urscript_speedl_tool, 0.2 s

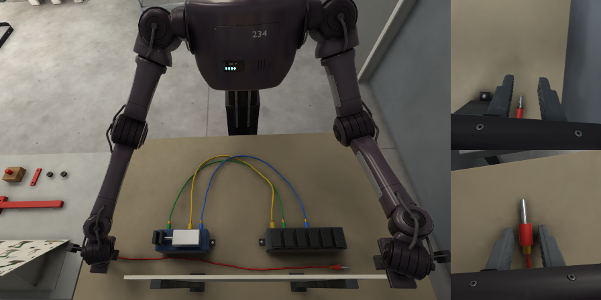R -488 906 93, -37 93 2, 5 0 100, 29. L 413 760 51, 33 95 0, -2 0 -100, 29. Base. Camera 922, -5 86 50, 100 6 0

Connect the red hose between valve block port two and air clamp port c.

speedl(in_tool([0.000, 0.000, 0.000, 0.00, 0.00, 0.00]), a=5) # right
rq_move(254) # right
speedl(in_tool([0.000, 0.000, 0.000, 0.00, 0.00, 0.00]), a=5) # left
rq_move(187) # left
set_base([0.000, 0.000, 0.00])
